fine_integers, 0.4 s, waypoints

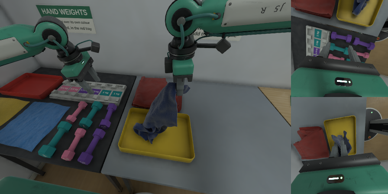R 452 -53 1087, 0 -15 -99, -100 -2 0, 8. L 489 281 1043, 16 -19 -97, -99 -5 -15, 60. Base. Head 9 43. Camera 136 14 1342, 72 11 -69, 15 -99 0
45221,-5304,108713,21687,-21229,1572,849,48916,28081,104347,22160,-21505,3933,5994,0,0,0,1492,7527

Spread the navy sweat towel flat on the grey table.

45267,-5406,108641,21678,-21240,1568,584,48924,28088,104340,22161,-21504,3935,5994,-3,-15,-1,1489,7535
